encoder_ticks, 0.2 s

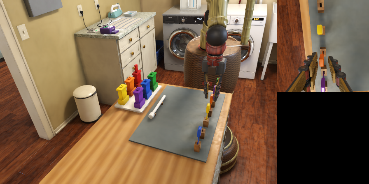R joints -6 14 31 92 0 43 11, 587 55 127, 0 0 -100, -9 -100 0, 28. Torso joints 264. Base. Camera 1490 108 708, -77 -36 -53, -36 93 -10
1985,2209,2397,3095,2048,2537,2169,28,264,0,0,2048

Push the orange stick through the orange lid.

1986,2213,2402,3096,2048,2527,2169,28,264,0,0,2048
